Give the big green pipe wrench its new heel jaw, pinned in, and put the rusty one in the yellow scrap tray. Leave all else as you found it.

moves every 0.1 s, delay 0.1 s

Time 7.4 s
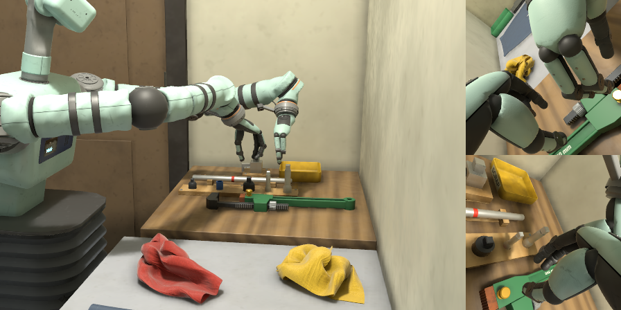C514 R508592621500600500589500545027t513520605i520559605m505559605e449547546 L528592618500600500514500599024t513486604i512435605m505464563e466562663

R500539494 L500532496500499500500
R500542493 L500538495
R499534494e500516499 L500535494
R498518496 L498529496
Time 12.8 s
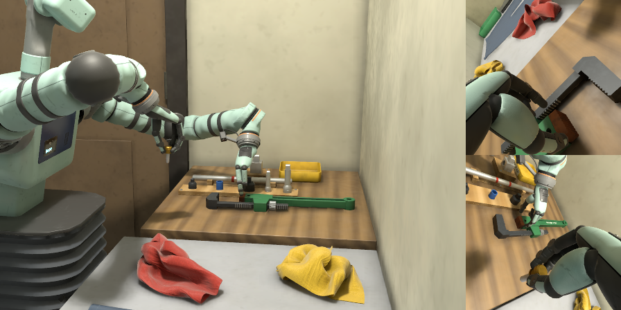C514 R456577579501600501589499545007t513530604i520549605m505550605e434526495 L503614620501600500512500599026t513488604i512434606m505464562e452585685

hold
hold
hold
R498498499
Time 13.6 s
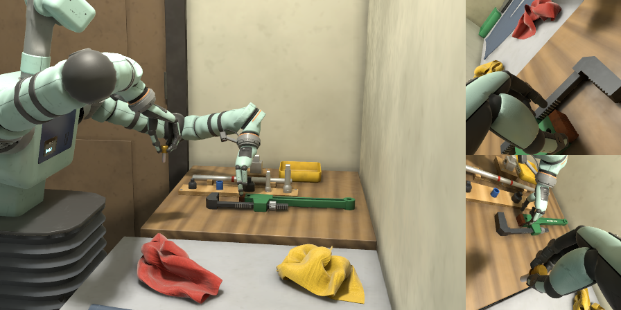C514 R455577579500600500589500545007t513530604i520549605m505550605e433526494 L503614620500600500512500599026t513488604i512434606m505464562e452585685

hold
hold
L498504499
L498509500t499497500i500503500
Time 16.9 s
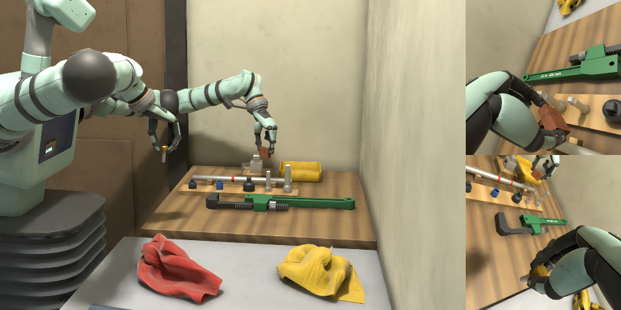C514 R455577579500600500589500545007t512530604i520548605m505550605e433526494 L523594653499600500433499574019t513483604i513440605m505463553e445568702

L529498538501479499500
L529499538501479499500
L529499538501479499500
L528500538501479499500
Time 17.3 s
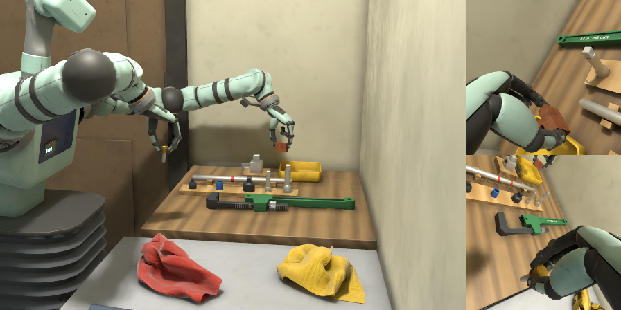C514 R455577579500600500589500545007t512530604i520548605m505550605e433526494 L536594671499600500413499550019t513483604i513440605m505463553e447566700

L525506535501478500500
L521516529501478500500
L512528517502482499500
L503536505502487499500
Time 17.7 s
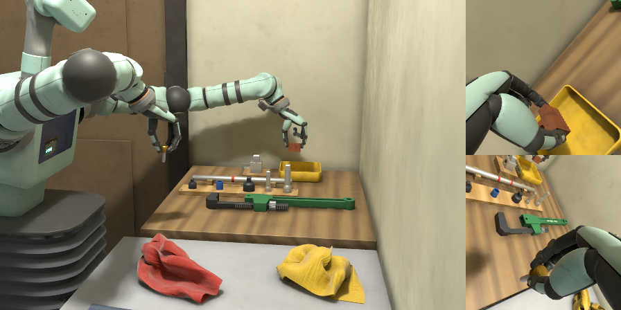C514 R456577579500600500589500545007t512530604i520548605m505550605e433526494 L547599685499600499402499520019t513483604i513440605m505463553e452565694

L499525500501493499500
hold
hold
hold
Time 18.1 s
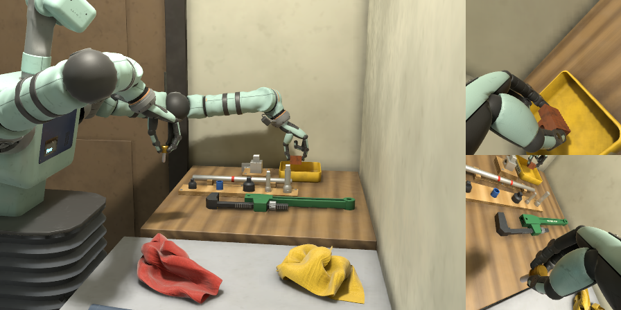C514 R456577579500600500589500545007t512530604i520548605m505550605e433526494 L548608686499600500401499511019t513483604i513440605m505463553e452569694

Rt502512496
hold
L498506499
L497520499
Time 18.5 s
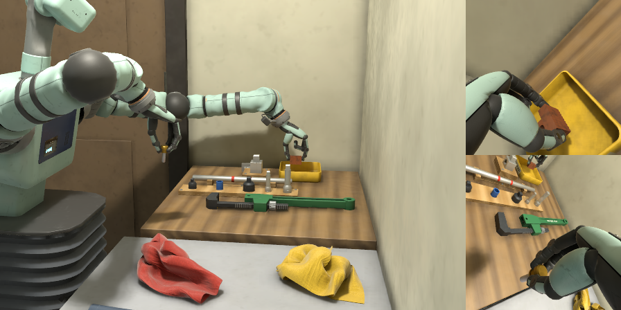C514 R456577579500600500589500545007t513530604i520548605m505549605e433526494 L548608686500600500401500511019t513483604i513440605m505463553e452569694

L497525499
L497519499
L498510498t500493499i500507499
L498502499t501500500i500501500
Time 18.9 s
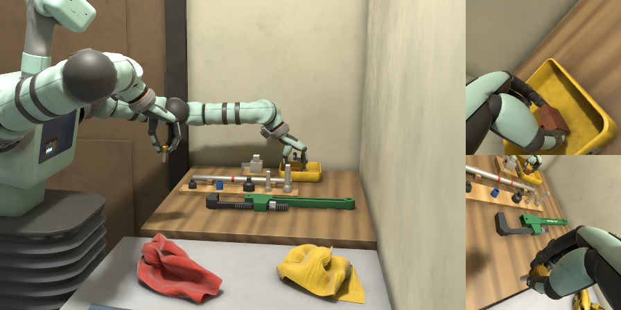C514 R456577579500600500589500545007t513530604i520548605m505549605e433526494 L547618686499600500401499511019t513483604i513440605m505463553e451574693

L498497499t500501500i500499500
Lt500501500i500499500
L499493499t500502500i501498500
L499486499t500503500i501497500
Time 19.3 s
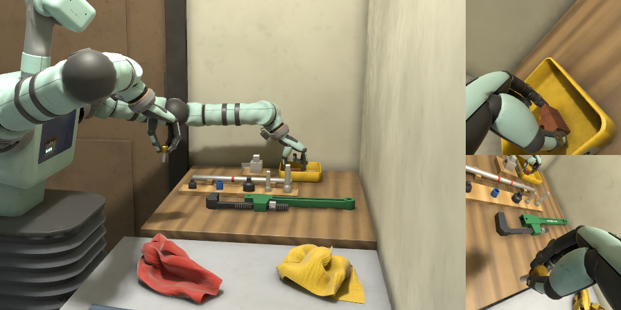C514 R455577579500600500589500545007t513530604i520548605m505549605e433526494 L547618686499600500401499511022t513485604i513438606m505463553e451574693

L498480499t500505500i500494500m500501503
L498475499t500503500m500500505
L498479499t500501500i499497500m500500505
L498489499m500500505
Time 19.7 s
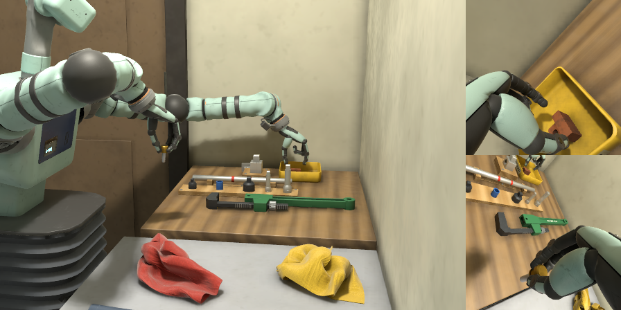C514 R455577579500600500589500545007t513530604i520548605m505549605e433526494 L547610685500600500401500511029t513489605i513433606m505463557e451571694

Lm500500504
Lm500500503
hold
hold
L499497499e504511490
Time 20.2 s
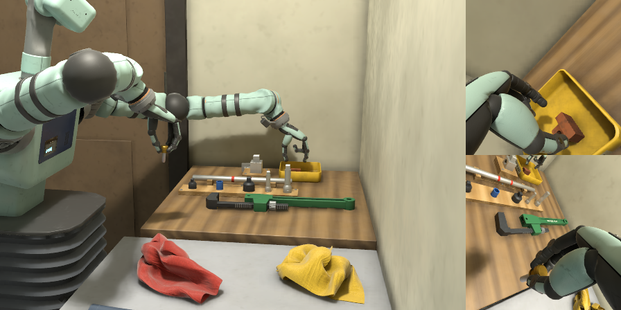C514 R456577579500600500589500545007t513530604i520548605m505549605e433526494 L547609686499600500401499511029t513489604i513432606m505463562e451570694

Le505519485
Le505519484
Rt500512496m500491495 Le505517483
Le506516481
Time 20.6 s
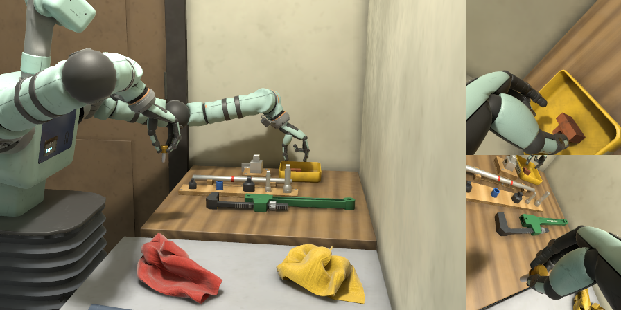C514 R455577579500600500589500545007t513530604i520548605m505549605e433526494 L548609686499600500401499511029t513489604i513432606m505463562e452576690

L498498499e507514479
Le507512478
Le507508480
hold
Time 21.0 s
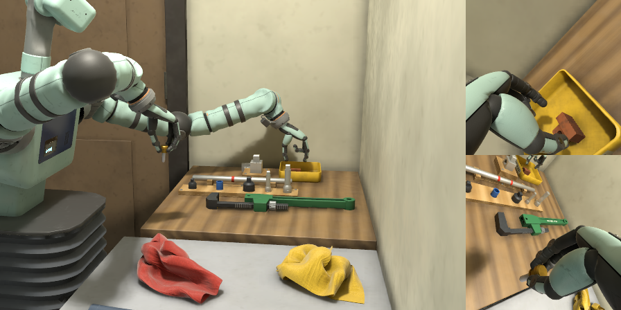C514 R455577579500600500589500545007t513529604i520548605m506549605e433526494 L547609686499600500401499511029t513489604i513432606m505463562e454583682

hold
hold
L482498508503497500500
L465498517505495500500
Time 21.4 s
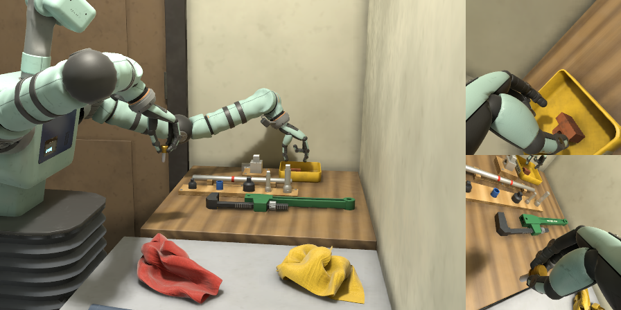C514 R455577579500600500589500545007t513529604i520548605m506549605e433526494 L547609686499600500401499511029t513489604i513432606m505463562e455584680

L459498521505495499500
L459498521505494499500e473524515
L459498520505494500500
L460498520505494501500
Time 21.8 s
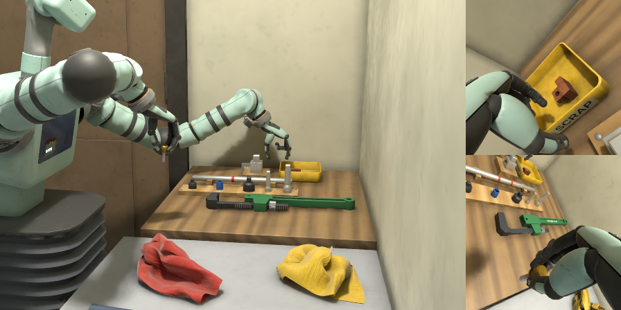C514 R455577579500600500589500545007t513529604i520548605m506549605e433526494 L532609694501600508400500503029t513489604i513432606m505463562e443596688

L463501519504495501500
L465505518503497500500
L469509516502498500500
L474510513
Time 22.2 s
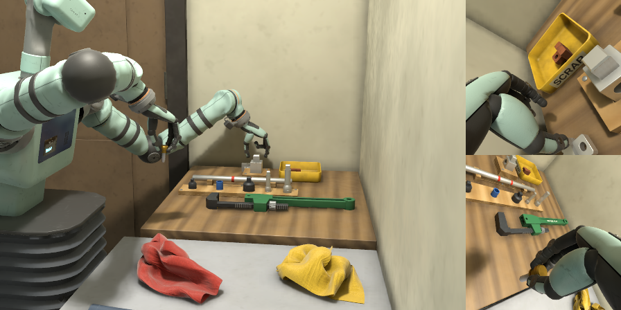C514 R455577579500600500589500545007t513529604i520548605m506549605e433526494 L516610703500599514400501496029t513489604i513432606m505463562e430604694

L485506507500500501500
hold
L499498499
hold
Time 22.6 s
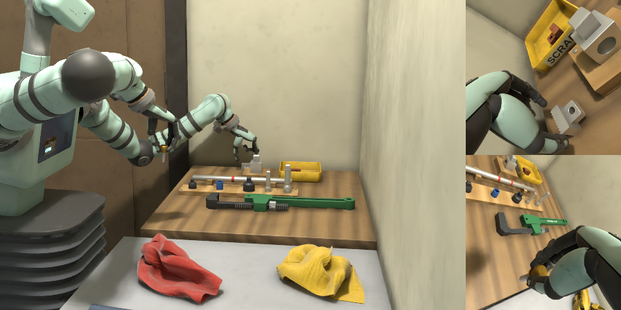C514 R455577579500600500589500545007t513529604i520548605m506549605e433526494 L509614707500599514400500495029t513489604i513432606m505463562e423607697

L499498499501500500500
L500503498504503500500
L501508497506505501500t500497500i500502500
L501510499505504501500t500495500i500505500
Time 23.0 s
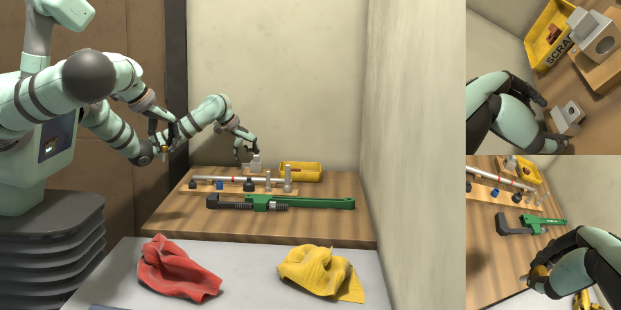C514 R455577579500600500589500545007t513529604i520548605m506549605e433526494 L510615707500599517400500497029t513489604i513432606m505463562e423607697

L499510501t500495500
L499506501t500496500i500506500
Lt500496500i500506500
Lt500501500i500507500
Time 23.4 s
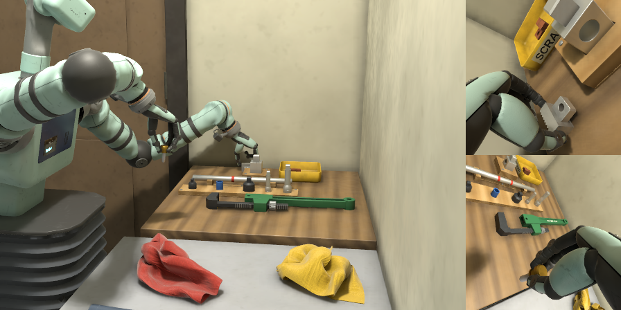C514 R455577579500600500589500545007t513529604i520548605m506549605e433526494 L510619707499598521400499500021t513484605i513437606m505463562e421608697

Lt500496499i501506499
Lt500490498i501510497m500500498
Lt501484497i502513496m500500497
L498498499i501512497
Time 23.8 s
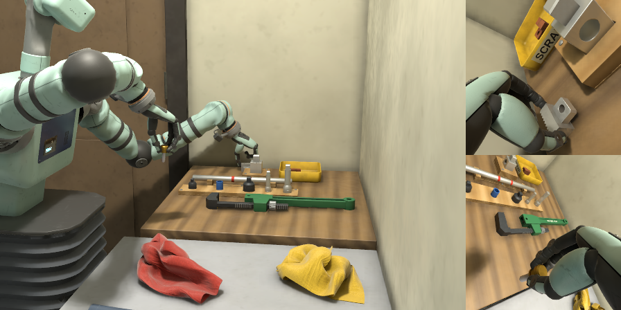C514 R455577579500600500589500545007t513529604i520548605m506549605e433526494 L510619707499598521400499500020t513485604i513440606m505463562e422608697

Lt501485497i501513497m500500497
L498495498
L496482495499500499500m500500497
L494466492e510494500
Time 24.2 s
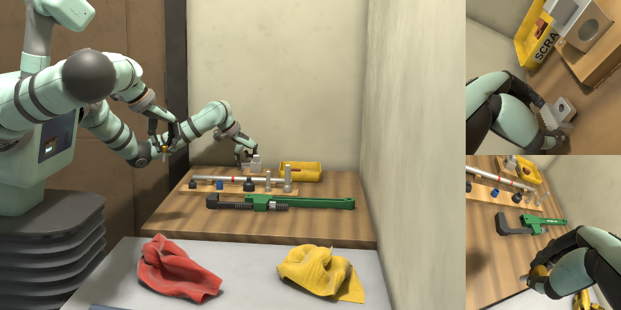C514 R455577579500600500589500545007t513529604i520548605m506549605e433526494 L510619707499598521400499500019t513483604i512440605m505463558e421608697

L490455487498500500500
L486452480498500500500m500500498
L483457471497498499500
L481466463496497499500
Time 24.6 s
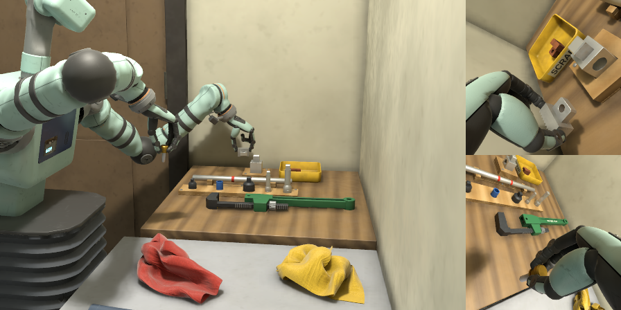C514 R456577579500600500589500545007t513529604i520548605m506549605e433526494 L506603702500598519400500500019t513483604i512440605m505463556e425604697

L480478457495496500500m500499498
L481489452495494500500
L486495450496493500500e505487509
Rt501511497i499495499m499490495 L492496452496492501500e509475515
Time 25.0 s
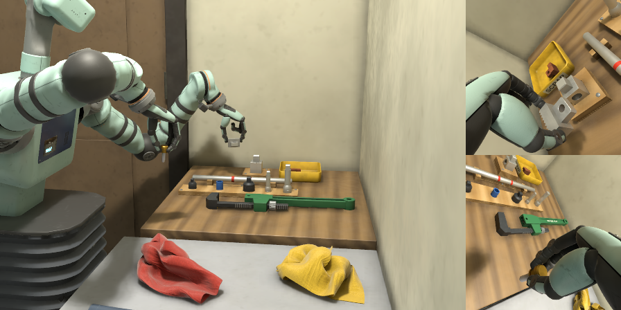C514 R455577579500600500589500545007t513529604i520548605m506549605e433526494 L498594684501599513400501493019t513483604i512440605m505462553e427602698

L497497461498488502500e514462518
L501498469500484502500e520452516
L504498474501482501500e525448509
L506498476502482501500e528449500
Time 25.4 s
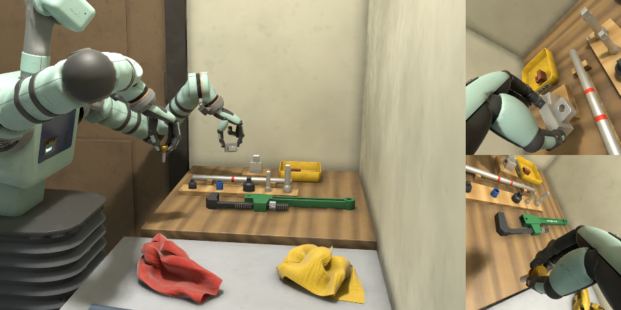C514 R455577579500600500589500545007t513529604i520548605m505549605e433526494 L497594666497599511403500476019t513483604i512440605m505462553e433587705

L508497476502481502500e531452490
L509497476502481502500e532456482
L509497476502482502500e530459477
L508498477502482501500e528462472
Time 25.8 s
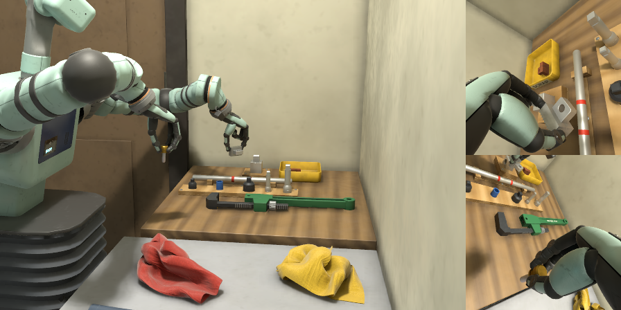C514 R456577579500600500589500545007t513529604i520548605m505549605e433526494 L500594656491599513414499450019t513483604i512440605m505462553e446565702

L506498477503482501500e525464469
L504499476503482501500e523467466
L501501475502482500500e520469464
L498504472501482500500e517470461
